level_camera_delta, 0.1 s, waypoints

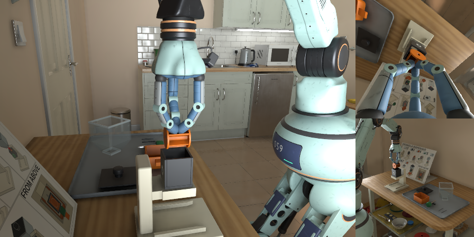R 1 142 440, 0 100 -1, 22 -1 -97, 0, tips 0 -8 147, 5 5 146, -6 5 146. Base. Camera 361, 0 28 96, 100 -1 0

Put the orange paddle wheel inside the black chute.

R501501496498500500501t500514493i487490491m513491491 B499500500
